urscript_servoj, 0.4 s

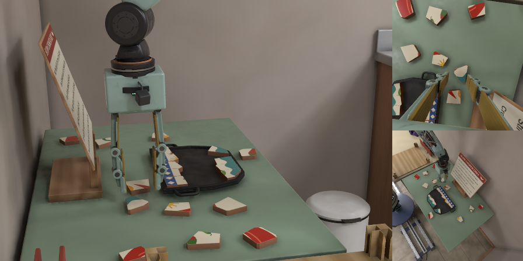R joints -30 37 117 -3 27 73, 613 328 64, 0 -2 -100, 64 76 -2, 60. Torso joints 83. Base. Camera -219 1145 539, 61 -74 -30, -77 -63 -1
servoj([-0.5230, 0.6406, 2.0469, -0.0480, 0.4630, 1.2666])
rq_move(168)
set_torso([0.083])
set_base([0.000, 0.000, 0.0000])

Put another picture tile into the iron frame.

servoj([-0.5270, 0.6494, 2.0429, 0.0071, 0.4505, 1.2285])
